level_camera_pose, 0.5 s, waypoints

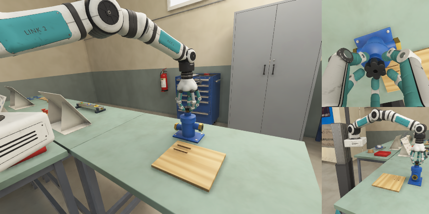R 122 245 746, 0 100 -1, -31 -1 -95, 48, tips 0 -33 147, 32 -10 147, 19 27 147, -18 25 146, -29 -10 147. Base. Camera 418, -2 30 95, 100 8 0
R530561437500600499469499405048t500500500i500500500m500500500r500500500l500500500 B500500500

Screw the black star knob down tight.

R530561437500600500564500424053t500498500i501500500m501501500r498503501l497499500
